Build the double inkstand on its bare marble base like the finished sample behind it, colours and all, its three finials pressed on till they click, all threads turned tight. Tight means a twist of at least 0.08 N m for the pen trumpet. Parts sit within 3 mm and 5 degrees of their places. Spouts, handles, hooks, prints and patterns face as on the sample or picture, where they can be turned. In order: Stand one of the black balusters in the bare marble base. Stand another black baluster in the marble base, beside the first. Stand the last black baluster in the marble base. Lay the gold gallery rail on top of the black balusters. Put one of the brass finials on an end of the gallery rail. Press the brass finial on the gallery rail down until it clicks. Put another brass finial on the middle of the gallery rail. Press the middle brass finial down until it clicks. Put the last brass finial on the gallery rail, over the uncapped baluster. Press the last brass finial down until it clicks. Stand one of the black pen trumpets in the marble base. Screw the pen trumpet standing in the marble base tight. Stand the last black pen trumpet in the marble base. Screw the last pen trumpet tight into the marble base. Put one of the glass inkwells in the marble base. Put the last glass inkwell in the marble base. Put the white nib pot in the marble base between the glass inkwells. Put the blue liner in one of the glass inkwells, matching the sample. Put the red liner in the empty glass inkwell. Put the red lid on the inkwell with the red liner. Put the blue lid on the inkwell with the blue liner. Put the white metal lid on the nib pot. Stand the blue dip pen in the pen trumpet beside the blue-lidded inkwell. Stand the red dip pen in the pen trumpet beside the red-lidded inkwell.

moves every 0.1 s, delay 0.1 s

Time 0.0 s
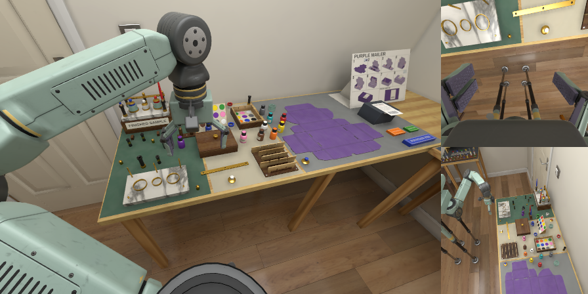C543 R482579328500600500599500511120e418543270

hold
B501499504
B505498515
B511496530
B517494544
B521493556
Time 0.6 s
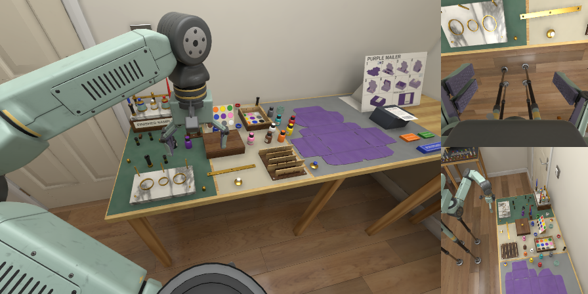C543 R482579328500600500599500511120e419543270

B524492565
B526492571
B527491573
B526492571
B524492566
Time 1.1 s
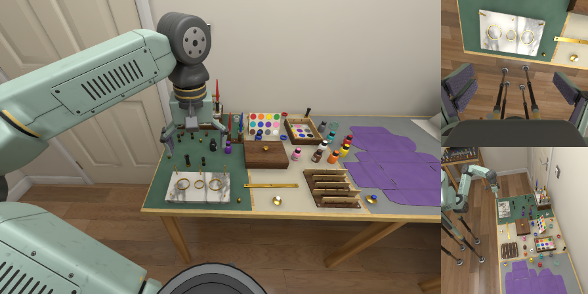C543 R482579328500600500599500511120e418543270

B521493558
B517494546
B512496533
B506498518
hold
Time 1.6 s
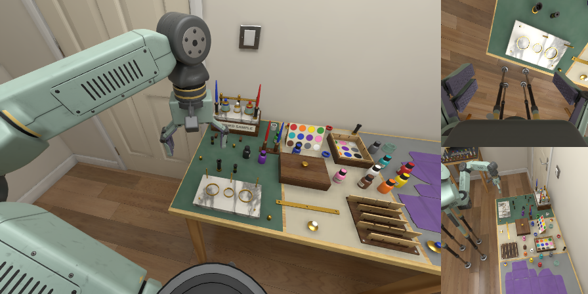C543 R482579328500600500599500511120e418543270

hold
hold
hold
hold
R501499506500500500460
R501499513500500500460
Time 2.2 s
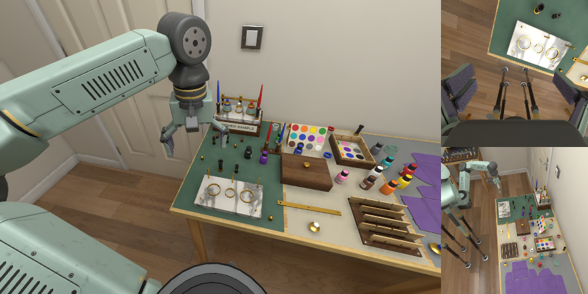C543 R482579328500600500599500511120e418543271

R503504526500500500460
R504511537500501500460
R505517545500502500460
R505520550500502500460
R505522551501501500460e517508534
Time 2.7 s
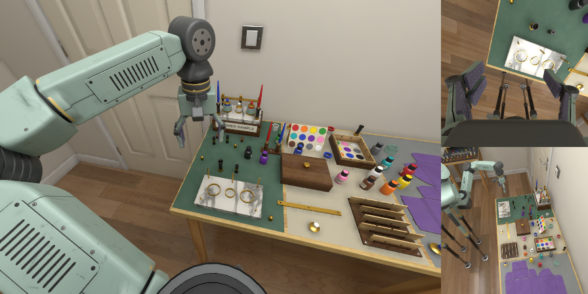C543 R484584346500600499600500509086e424545285

R505523552501502500460
R505523550501502500460
R505524551501502500465
R505525551501502500500
R506526550502502500500
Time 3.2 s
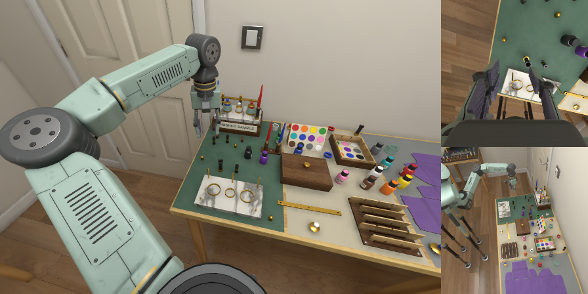C543 R487597375500600499600500506036e435552303

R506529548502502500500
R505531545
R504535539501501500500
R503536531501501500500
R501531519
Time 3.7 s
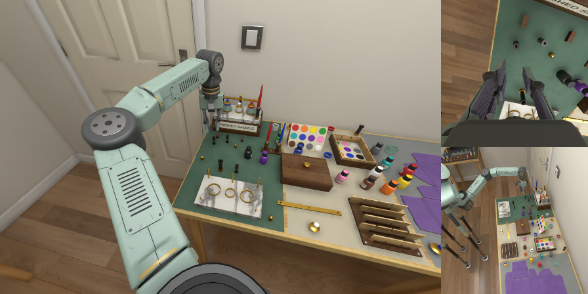C543 R489612395500600499600500503028e448562317

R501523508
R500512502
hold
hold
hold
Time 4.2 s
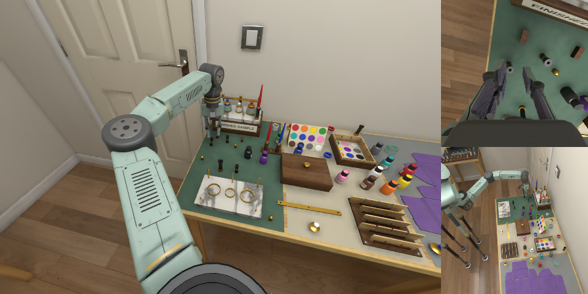C543 R490620398500600500600500503028e449565318

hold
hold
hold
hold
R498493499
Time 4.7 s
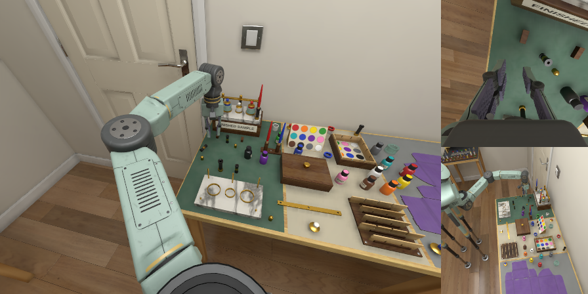C543 R490619398500600500600500503028e449565318

R496487498
R495488497500498500500
R496494497501494500500
R497498498501488500500
R497498499502484501500
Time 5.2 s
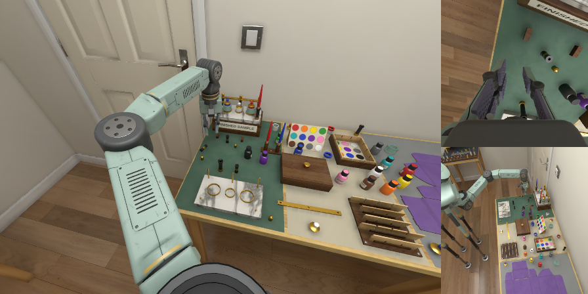C543 R488615397500600501599500512028e447563316

R497499499502482501500
R497499499502481501500
R497500499502481500500
R497500499502481500500
R497500498502480501500
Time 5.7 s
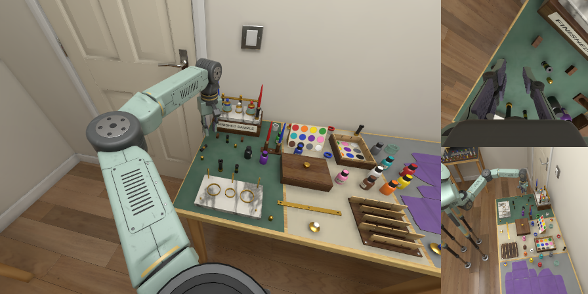C543 R486615397498600505590500544028e445561315

R497500498501480501500
R497500499501481501500
R497500499501480501500
R498500498502480502500
R498500498502481502500
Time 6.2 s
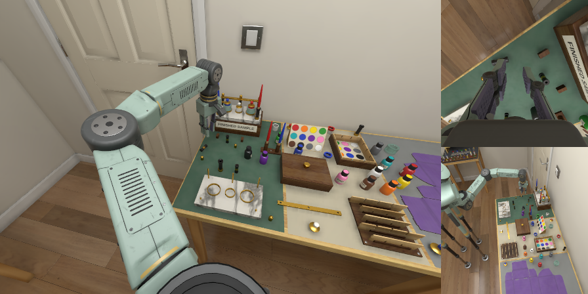C543 R485615396494600506568500574028e444559314

R497500499501481502500
R497500499501481501500
R497501499501481501500
R497501498501480502500
R498501499500480502500
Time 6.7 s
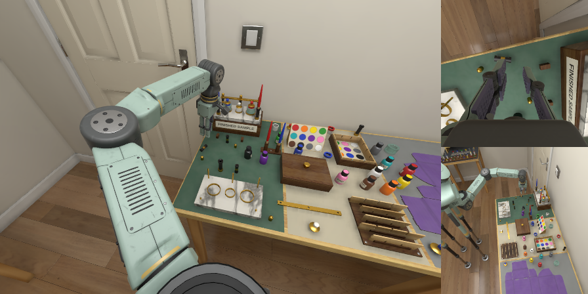C543 R483615395488599505534500594028e445557314

R498501499500481502500
R497502498500481502500
R497502498501480502500
R498502499501480502500
R498502499500481502500
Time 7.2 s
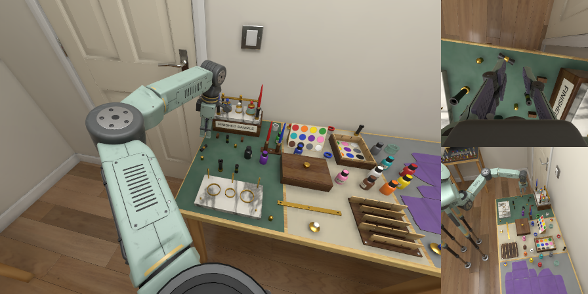C543 R482616394484599500499499600028e447556315

R498502499499481502500
R498502499499481502500
R499502499500481503500
R499503499500480503500
R499502499499480502500
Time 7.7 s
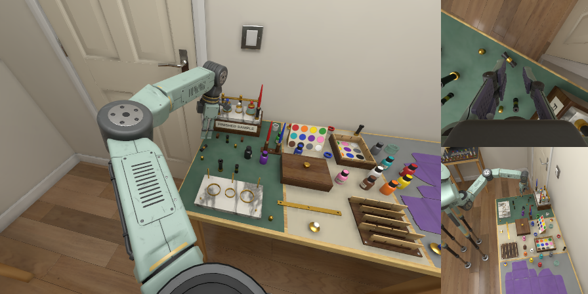C543 R481617394481598494467500595028e451556317

R499503499499481501500
R499503499499481502500
R499503499499480502500
R500503499499480502500
R500503499499481502500
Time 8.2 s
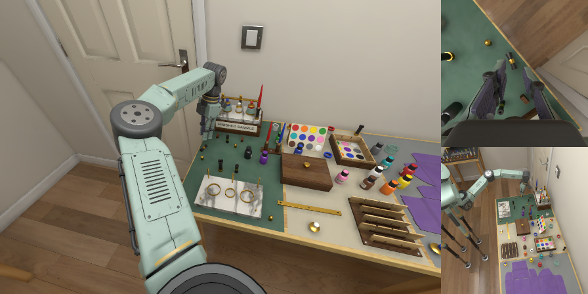C543 R481619393482597484434500575028e455558320

R499503499498482501500
R499503499498482501500
R500504500499485501500
R500505500499488501500
R500508500
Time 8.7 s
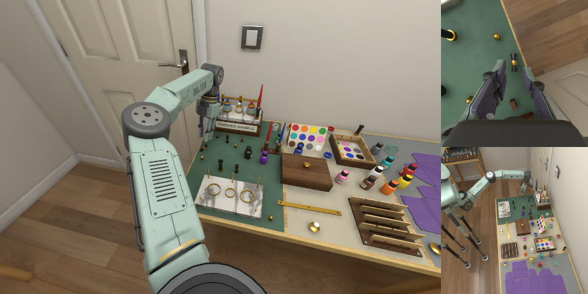C543 R480621393485596478417500555028e458560322

R500511500500497500500
R500509500
hold
hold
hold
R500505500500501500500
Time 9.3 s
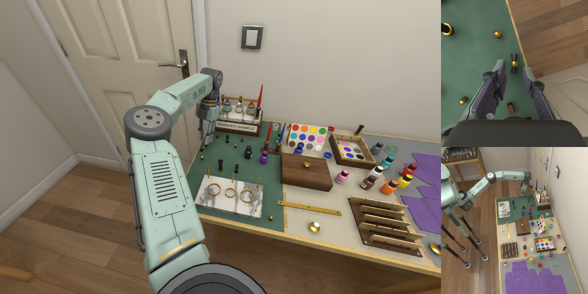C543 R480624393486596478415500553028e458562322

R500511500
R500516500
R499517500
R500515499
R500510500
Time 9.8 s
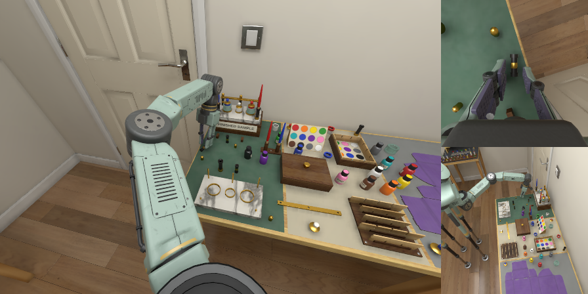C543 R480631393486596477416500554028e457565323

R500505500
hold
hold
R500500500500500500472
hold
hold
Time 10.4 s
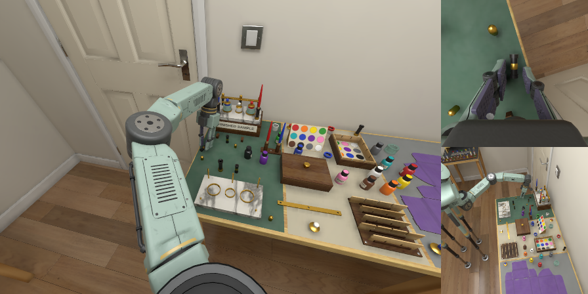C543 R480632393486596478416500554027e457566323

hold
hold
hold
hold
hold
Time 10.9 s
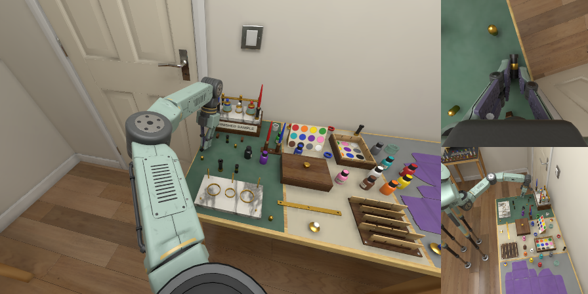C543 R480632393486596478416500554013e457566323

hold
hold
R500491500
R500480499
R500468496
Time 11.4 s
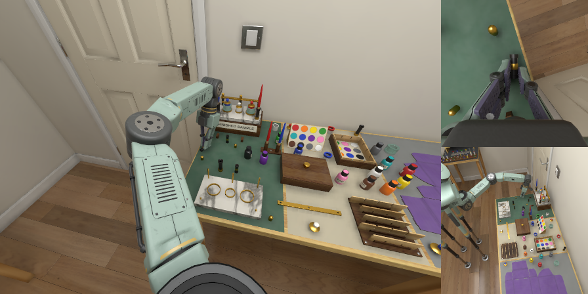C543 R480630393486596478416500554013e457564322

R500464493501501500500
R500469490504503497500
R500477489508505494500
R499484488511507492500e465483472
R500487488513509490500e463486469
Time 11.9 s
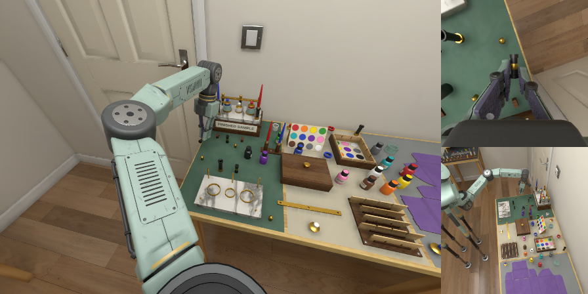C543 R480614388491599489420499559013e446554313

R501489487513510488500
R501491487513509488500
R501492487512509487500
R501493486512509487500
R500494485512510487500
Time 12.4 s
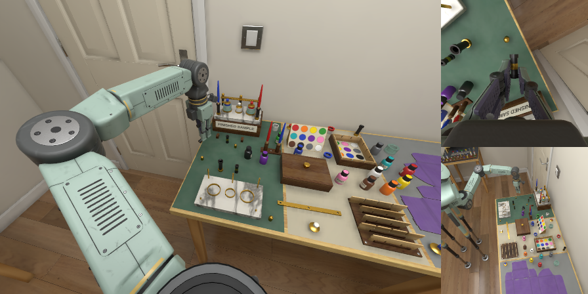C543 R481609381513598513431500572013e427554295

R500495484511510486500
R501496484510510486500
R501497484510509486500
R501498484510509485500
R501498484509510485500
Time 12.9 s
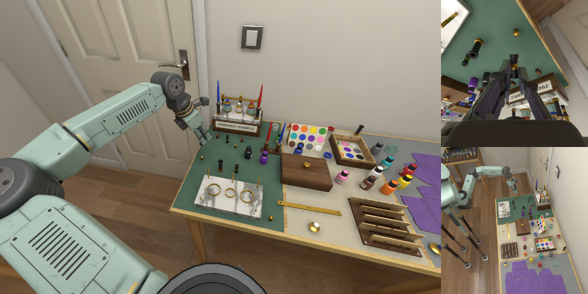C543 R481607373537589526443500582013e413568278

R501498484509510485500
R501498484508509485500
R501499483508509484500
R501499483507510484500
R501499483507510484500
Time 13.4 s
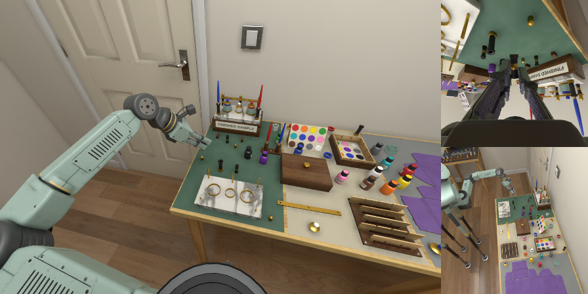C543 R482606363567568530459500591013e408590265

R501498483506509484500
R501499483505509484500
R501499483505510484500
R500499483505510483500
R500499482504509484500
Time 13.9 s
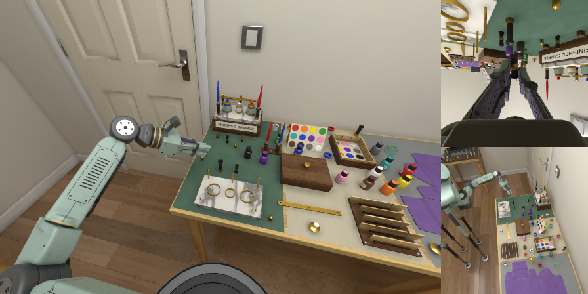C543 R482605355586545524474500597013e411611258

R500501478503508486500
R500502477502506489500
R500506483500504494500
R500509491
R501507496500501500500
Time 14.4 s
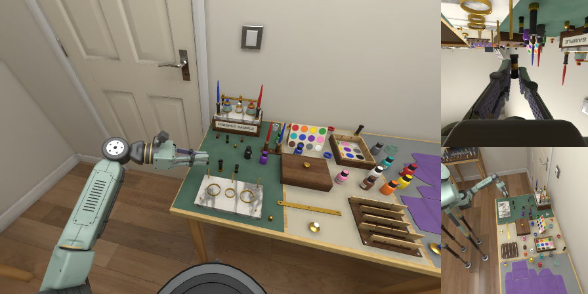C543 R482607346595526515484500599013e416623252

hold
R500500500
hold
R500501501
R500505501501500501500
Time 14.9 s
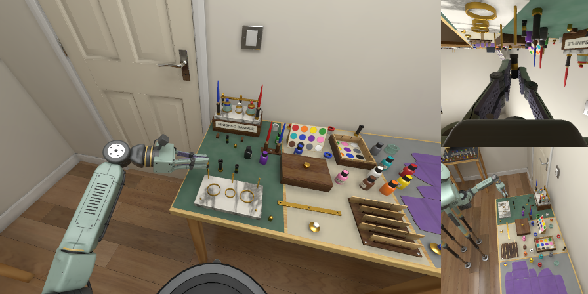C543 R482608345595526515485500599013e416624251

R501510501502500502500
R501511501
R500510501
R500513500
R500518500
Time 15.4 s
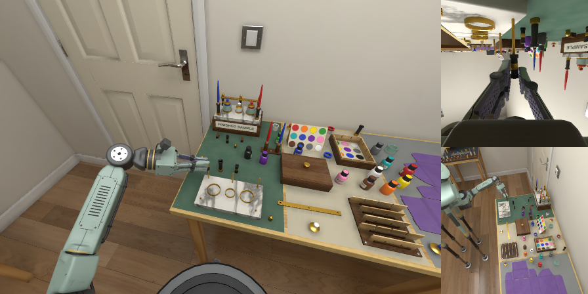C543 R482615345595527515485498599013e417626251

R500523500
R500526500
R500522500
R500515500
R500507500
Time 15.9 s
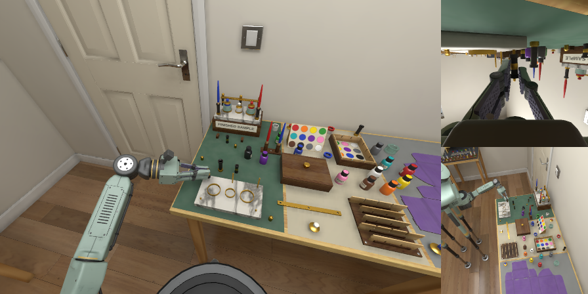C543 R482625345595527515485498599013e420632249

hold
hold
hold
R500500500501500500515
hold
hold
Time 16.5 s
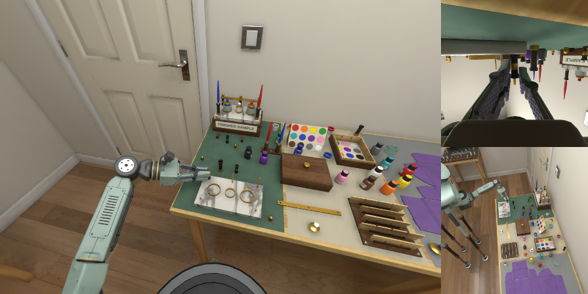C543 R482625345595528516485497599020e421632248

hold
hold
hold
R496498500
R489494498
R484492497
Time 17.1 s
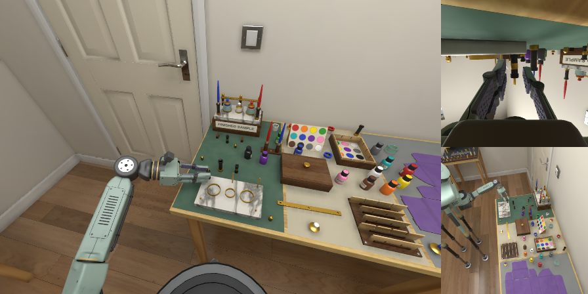C543 R481625345595527516485497599028e420631248

R483492497
R487489499
R494483500
R502476506499501501500
R509469515499502504500e487472523
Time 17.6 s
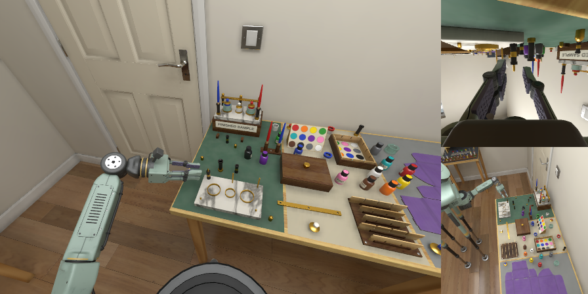C543 R475616345595528515485497599028e417626250

R513472522499504508500e486463535
R514481524498506513500
R514488525498507516500
R514493524499508517500
R513495524500508517500
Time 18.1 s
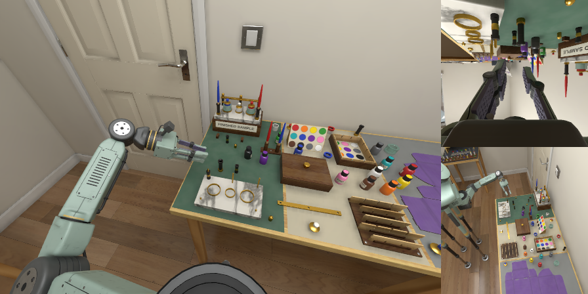C543 R482607357587550504497498600028e413605271

R513497524500508517500
R513498524500508517500
R513499524501508517500
R513500524502508518500
R512501524503508518500
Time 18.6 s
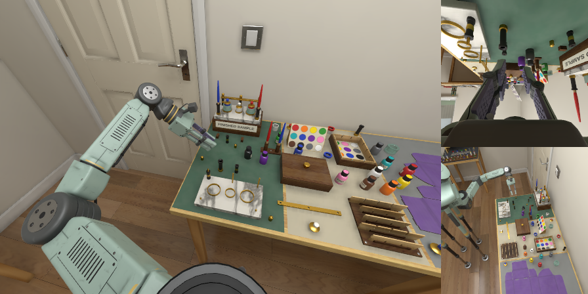C543 R489606369569572493512499599028e420585293

R513501524503508518500
R513502525503508518500
R513503525504508517500
R512503524505509517500
R512504524505509517500
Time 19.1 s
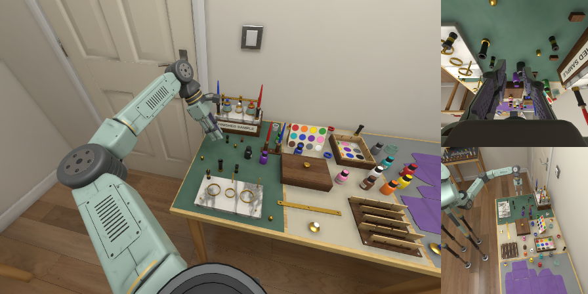C543 R495607382542590489527499596028e436571310

R513504525506508517500
R512506524507508517500
R512508524507508517500
R512513524507508515500
R512520525507507513500
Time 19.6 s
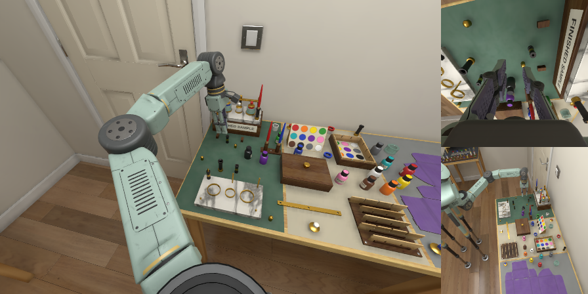C543 R502610395511599494542500591028e453564321

R509524520505505509500
R506524511503502505500
R502517504
R500508501
R500502500
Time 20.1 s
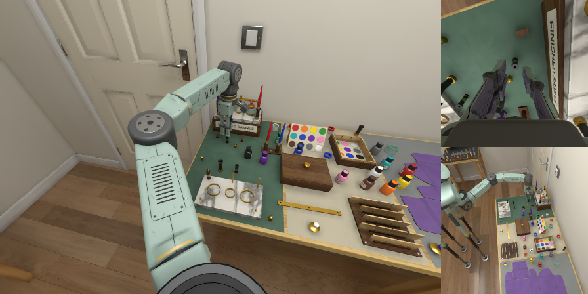C543 R505620401500600500547500588028e459566324

hold
hold
R501506499
R502513499
R501521500
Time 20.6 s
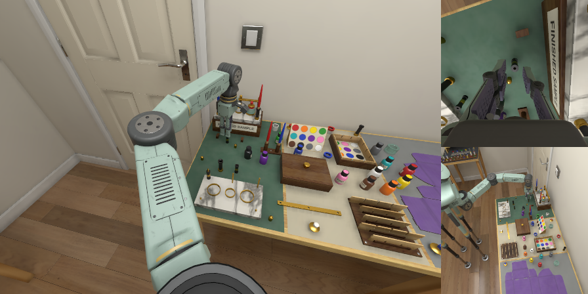C543 R505622401500600500547500588028e459568324

R500524500
R500520500
R500514500
R500507500
R500503500
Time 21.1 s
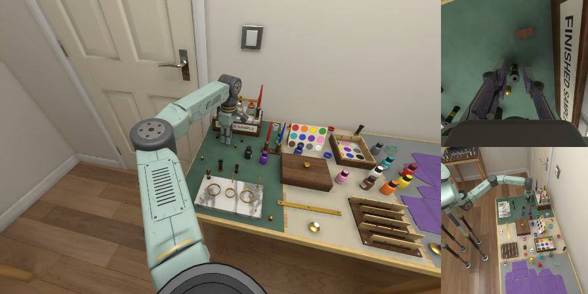C543 R506631401500600500547500588028e458572324

hold
R500500500500500500472
hold
hold
hold
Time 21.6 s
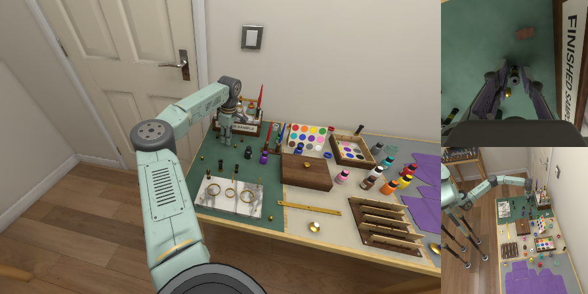C543 R506632401500600500547500588018e458572324

hold
hold
hold
hold
R500498500
